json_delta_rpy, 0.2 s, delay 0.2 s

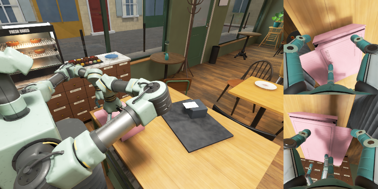R 378 38 141, 13 5 -99, -90 43 -9, 115, tips 0 -65 147, 57 33 147, -57 33 146. L 417 224 102, 20 0 -98, 95 23 19, 121, tips 0 65 147, 56 -33 146, -65 -38 145. Base. Camera 116 -522 687, 52 66 -54, 78 -62 0

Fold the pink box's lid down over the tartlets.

{"right": {"position": {"x": -3.8, "y": 4.0, "z": 2.4}, "rotation": {"roll": 3.8, "pitch": 3.8, "yaw": -6.2}}, "left": {"grip": 0.82, "middle": {"middle_x": 2.7, "middle_y": 2.1, "middle_z": 1.1}}}
